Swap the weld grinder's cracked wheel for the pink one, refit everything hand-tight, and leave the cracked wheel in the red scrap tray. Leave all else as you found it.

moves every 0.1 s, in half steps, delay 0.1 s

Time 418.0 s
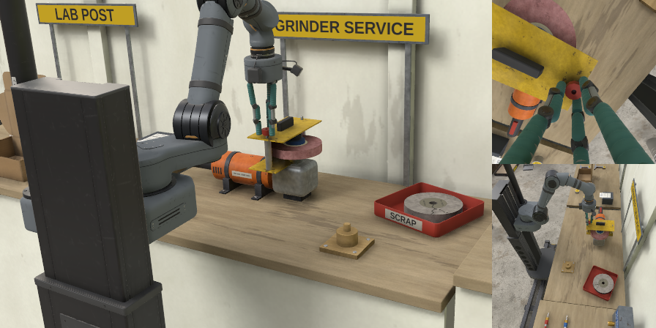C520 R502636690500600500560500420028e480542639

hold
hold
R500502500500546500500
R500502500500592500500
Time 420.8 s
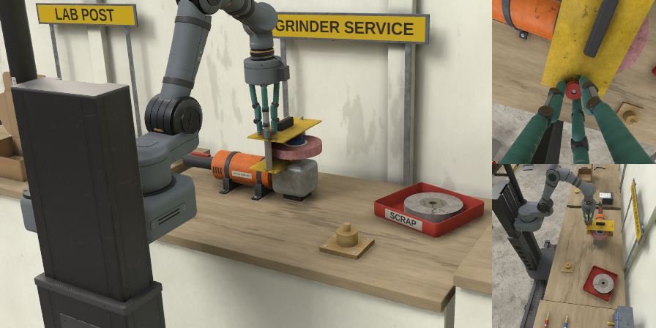C520 R502637690500600500592500538028e468540647

R502500499500610500500
R502500499498602501500
R502500499500564500500
R502500499500524500500
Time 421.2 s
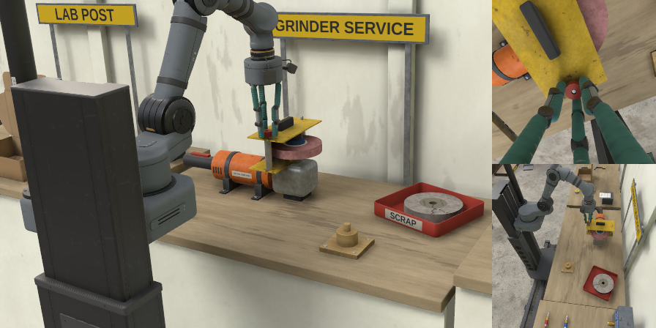C520 R502637690500600500595500470028e466541649

hold
hold
R502500499500498500510
hold
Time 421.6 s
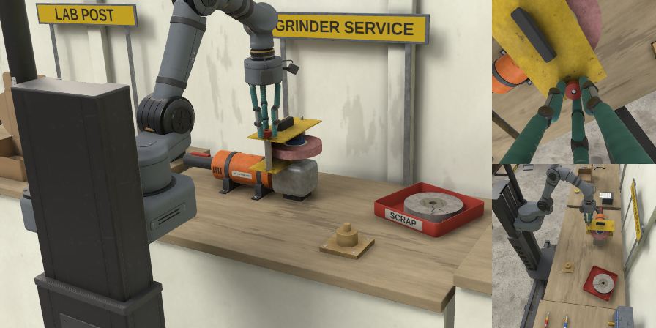C520 R502637690500600500591500460028e465541649

hold
hold
R498500501500492500500
R498500501500454500500
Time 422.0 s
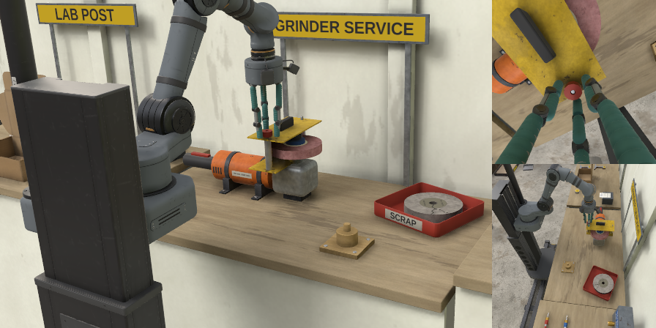C520 R503637689500600500592500461038e466541649

R500500500500414500500
R501500502500394500500
R500500500500390500500
R500500500500390500500
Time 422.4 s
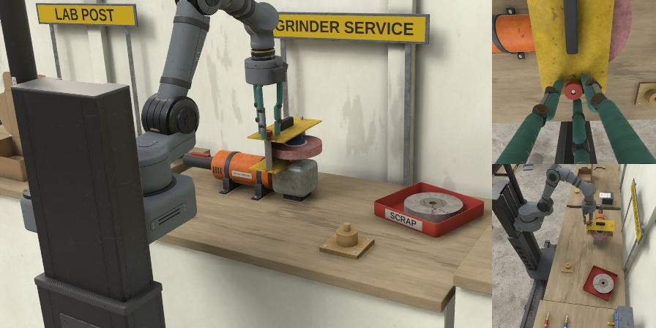C520 R503637690500600500599500512038e467540648

R500500500500388500500
R500500500502390499500
R500500500502390499500
R500500500500390500500
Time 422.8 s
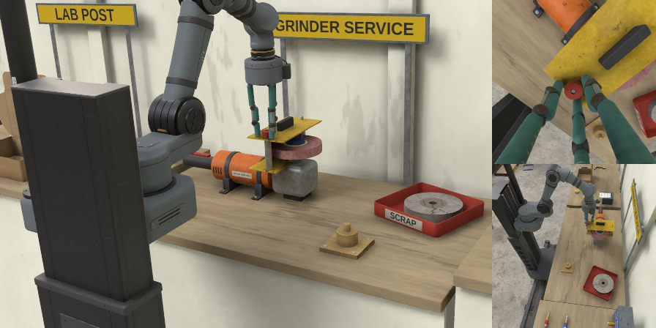C520 R503637690500600500550500587038e469540647

R500500500500390500500
R500500500500390500500
R500500500500390500500
R500500500500392500500
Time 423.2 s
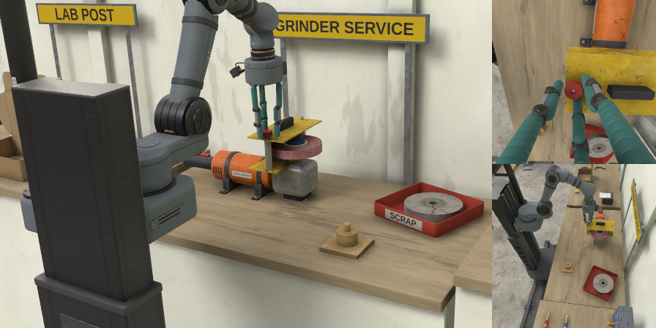C520 R503637690500600500470500595038e471540645

R500500500500392500500
R500500500500390500500
R500500500500388500500
R500500500500390500500
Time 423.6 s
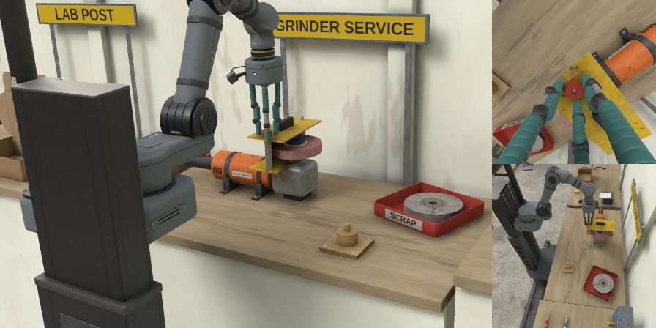C520 R503637690500600500410500543038e474540643

R500500500500390500500
R500500500500390500500
R500500500502392499500
R500500500502390499500
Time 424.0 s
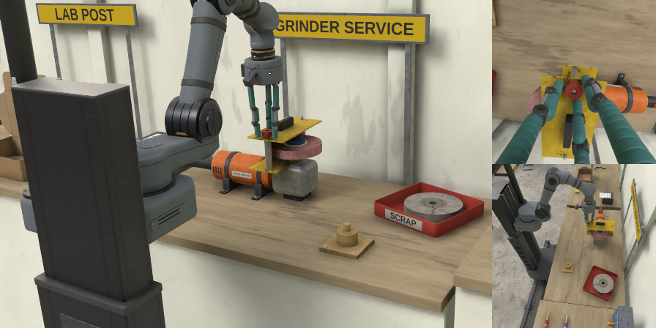C520 R503637690500600500407500463038e476540642

R500500500499390498500
R500500500499390498500
R498500501500390500500
R500500500500390500500
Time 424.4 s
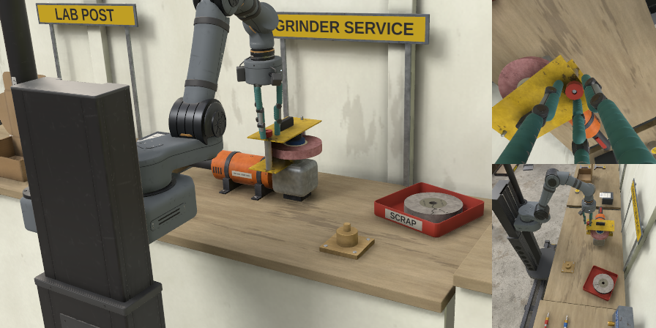C520 R502637690500600500464500407038e478541641

R500500500500390500500
R500500500500390500500
R500500500500398500500
R500500500500436500500
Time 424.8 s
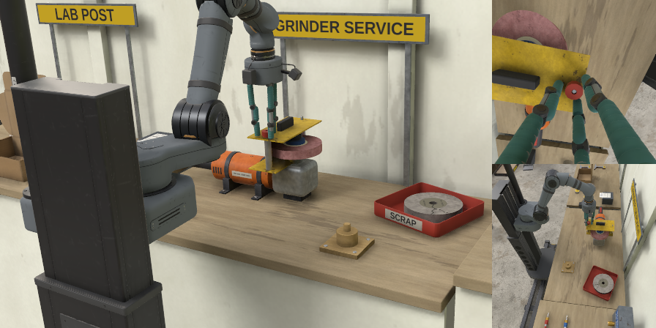C520 R502637690500600500543500410038e479542640

hold
hold
R500500500500500500500
hold
hold
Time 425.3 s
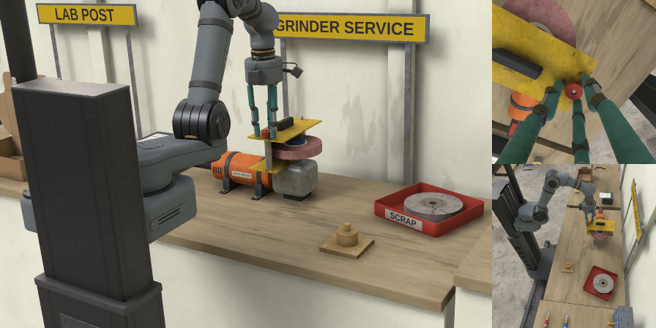C520 R502637690500600500560500420038e480542639

R500500500500500500486
hold
hold
hold
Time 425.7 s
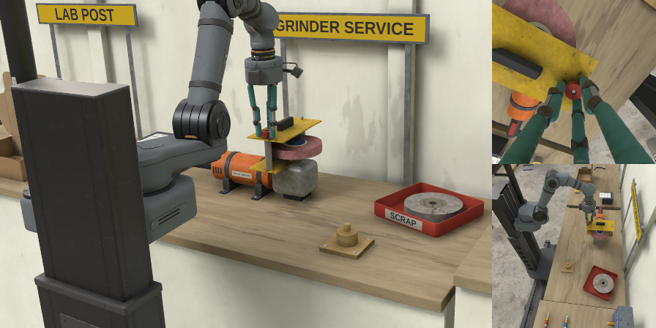C520 R502637690499600500560500420029e480542639

hold
hold
R500500500502508499495
R500500500500546500500
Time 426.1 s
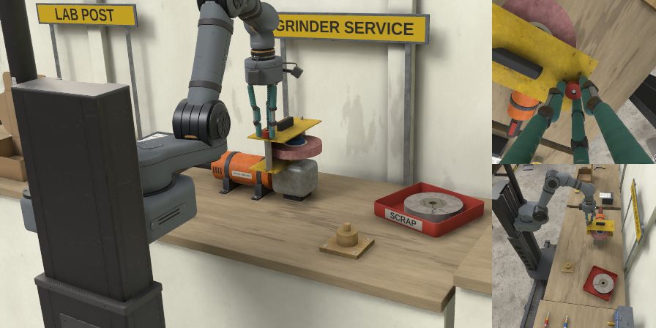C520 R502637690500600500559500419028e480542639

R500500500500588500500
R500500500500606500500
R500500500500610500500
R500500500500612500500
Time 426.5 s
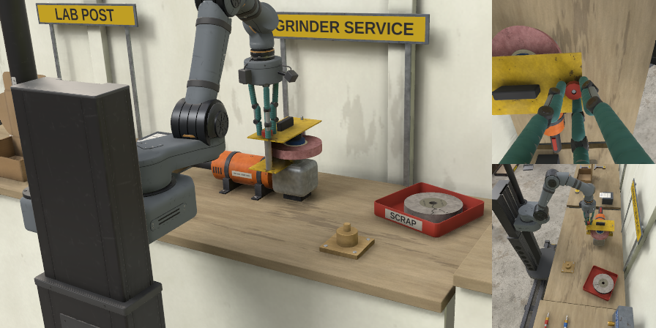C520 R502637690500600500500500400028e479541640

R500500500501610502500
R500500500501610502500
R500500500501610502500
R500500500501610502500
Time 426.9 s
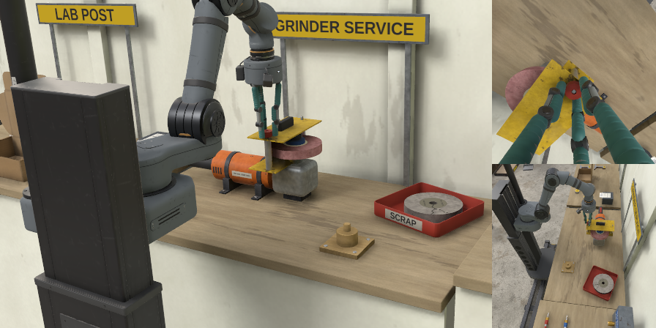C520 R502637690500600500427500432028e477541641

R500500500501610502500
R500500500501612502500
R500500500501610502500
R500500500501610502500
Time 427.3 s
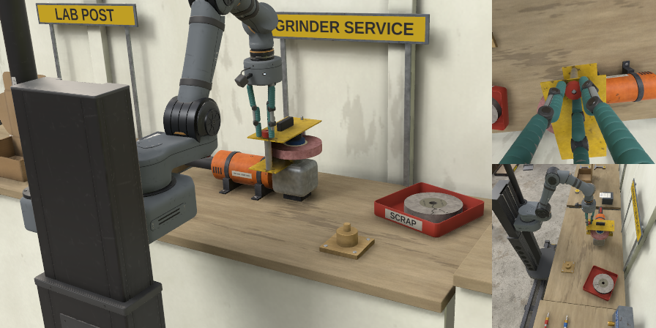C520 R502637690501600500400501508028e475540642

R500500500501610502500
R500500500501610502500
R500500500501610502500
R500500500501610502500
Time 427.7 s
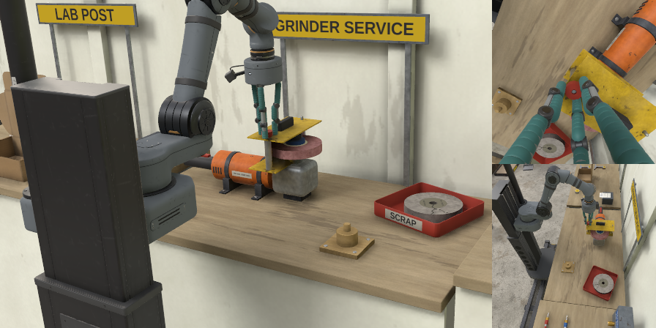C520 R502637690500600500438500578028e473540644

R500500500500610500500e495500504
R500500500500610500500
R500500500501612502500
R500500500500612500500
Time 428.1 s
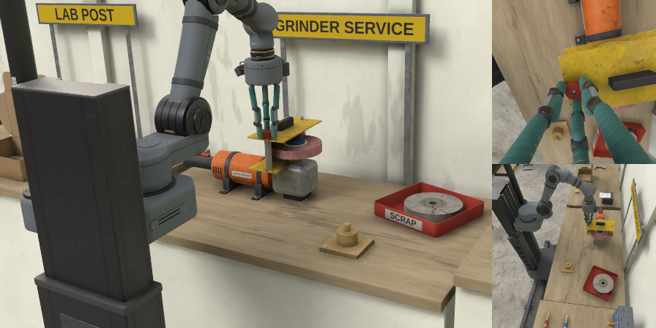C520 R502637690500600500515500599028e472540645

R500500500500610500500
R500500500501610502500
R500500500500610500500
R500500500500608500500
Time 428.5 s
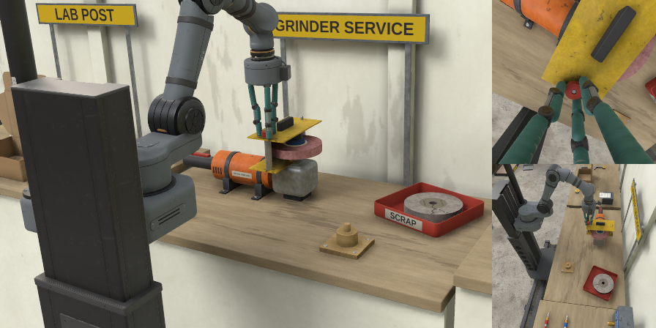C520 R502638690500600500583500556028e469540647

R500500500500610500500
R500500500501612502500
R500500500501602502500
R500500500500564500500
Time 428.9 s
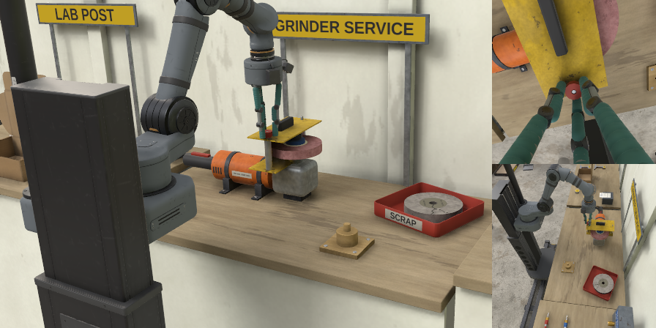C520 R502638690500600500598500478028e467540648

R500500500500524500500
hold
hold
R500500500500498500510
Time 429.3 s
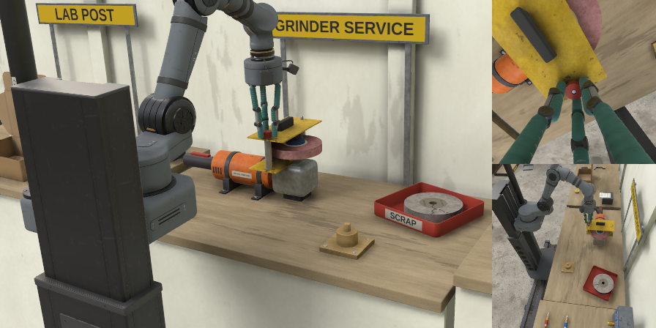C520 R502638690500600500592500460028e466541649

hold
R500500500500500500500
hold
R500500500500492500500
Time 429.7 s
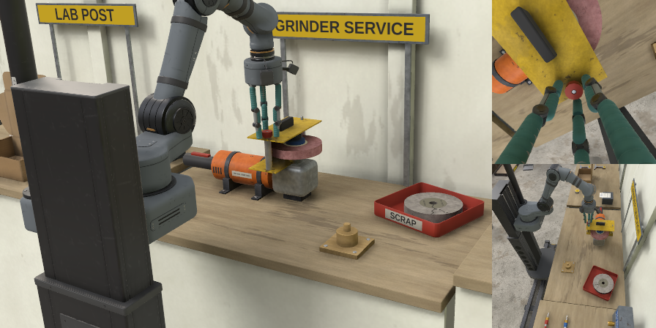C520 R502638690500600500592500460038e466541649

R500500500500454500500
R500500500500414500500
R502500499500394500500
R502500499500390500500
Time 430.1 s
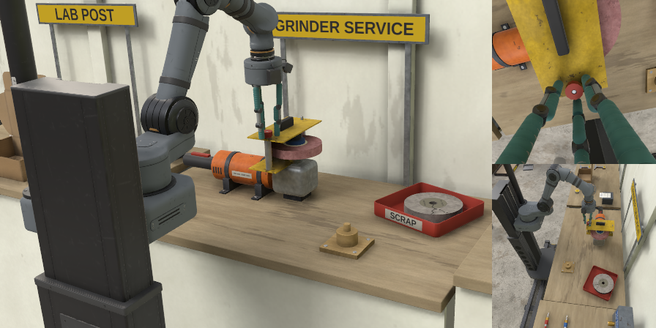C520 R502638690500600500600500502038e467540648

R500500500500390500500
R498500501500388500500
R500500500500390500500
R500500500502390499500
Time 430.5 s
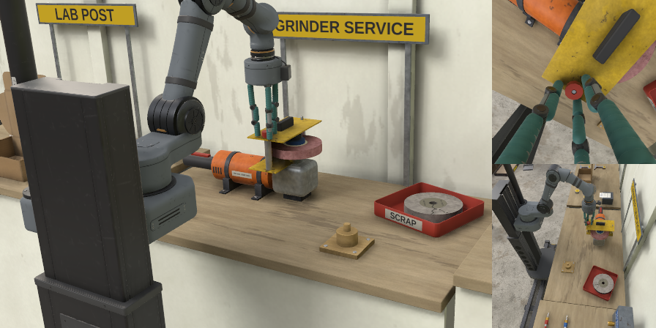C520 R502638690500600500566500575038e469540647

R500500500502390499500
R500500500500390500500
R500500500500390500500
R500500500500390500500
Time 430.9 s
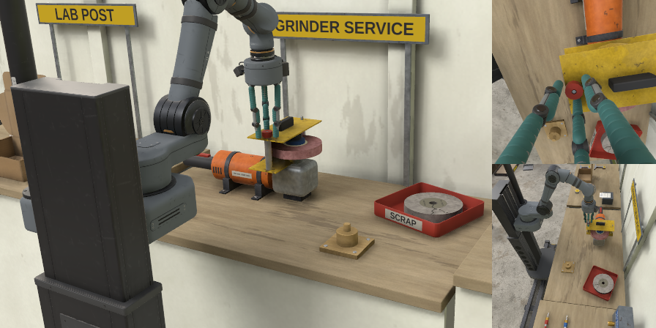C520 R502638690500600500490500599038e471540645

R500500500500390500500
R500500500499390498500
R500500500499392498500
R500500500500390500500
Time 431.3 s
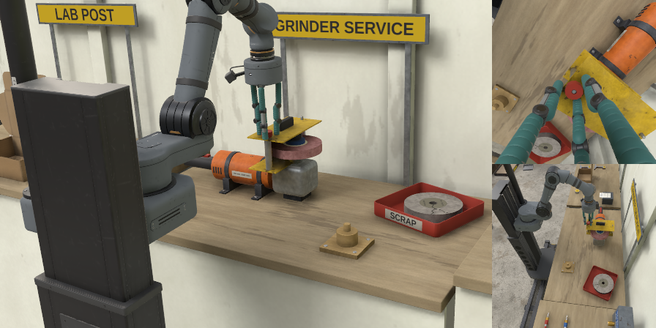C520 R502638690501600500420500561038e473540644

R500500500500390500500
R500500500500390500500
R500500500500390500500
R500500500500390500500
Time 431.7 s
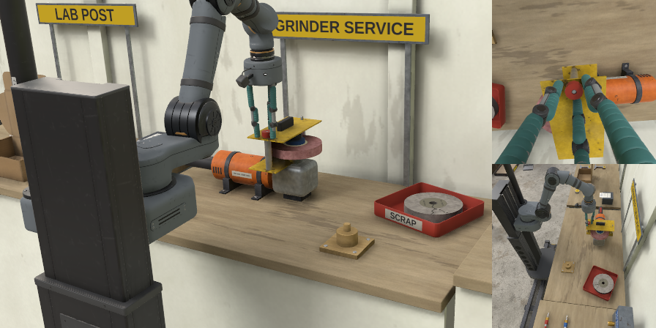C520 R502638690500600500401500483038e475540642

R500500500500390500500
R500500500499390498500
R500500500499388498500
R500500500500390500500
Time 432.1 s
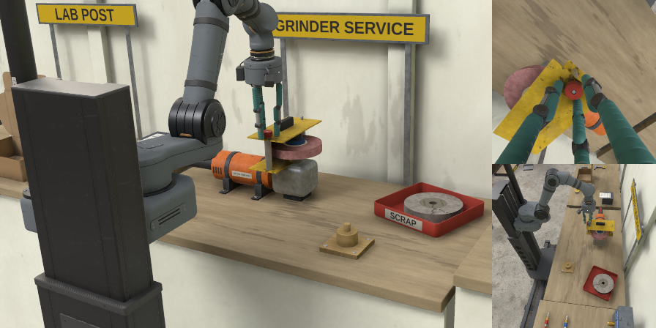C520 R502638690500600500445500416038e477541641

R502500499500390500500
R500500500500390500500
R500500500500390500500
R500500500500398500500
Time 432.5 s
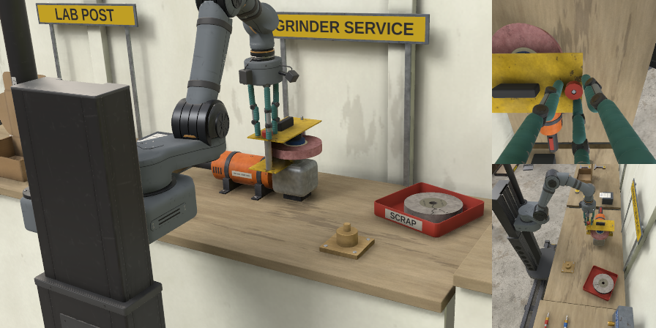C520 R502638690500600500524500403038e479542640

R500500500500434500500
hold
hold
hold
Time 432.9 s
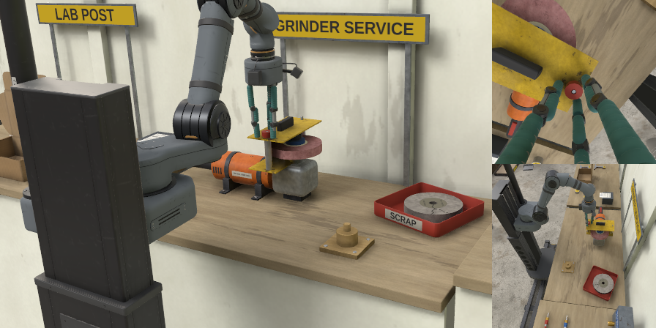C520 R502638690500600500560500420038e480542639

R500500500500500500486
hold
hold
hold
R500500500
